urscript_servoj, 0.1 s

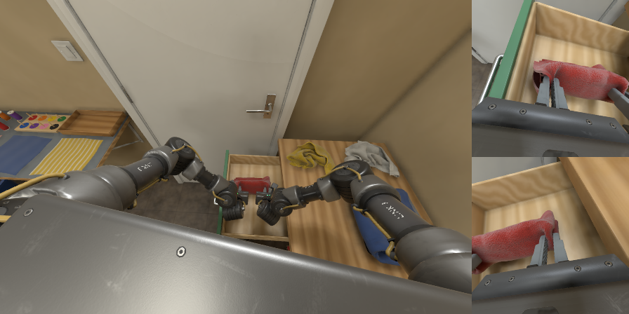R joints 58 6 -133 90 -20 -78 146, 460 -81 757, 74 -2 -67, 6 -99 9, 13. L joints 54 6 -127 90 -31 -83 -18, 438 69 757, 73 4 -68, 10 -99 4, 6. Torso joints 850. Base. Head 12 56. Camera 120 15 1533, 55 12 -83, 21 -98 0
servoj([1.0137, 0.1118, -2.3136, 1.5740, -0.3523, -1.3681, 2.5516]) # right
rq_move(224) # right
servoj([0.9479, 0.0995, -2.2104, 1.5784, -0.5348, -1.4402, -0.3082]) # left
rq_move(241) # left
set_torso([0.850])
set_base([0.000, 0.000, 0.0000])
set_head([0.2093, 0.9786])

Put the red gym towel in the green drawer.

servoj([1.0128, 0.1132, -2.3165, 1.5775, -0.3503, -1.3718, 2.5527]) # right
rq_move(159) # right
servoj([0.9394, 0.1016, -2.2002, 1.5795, -0.5380, -1.4491, -0.3107]) # left
rq_move(164) # left
set_base([0.000, 0.000, 0.0005])
set_head([0.2109, 0.9757])
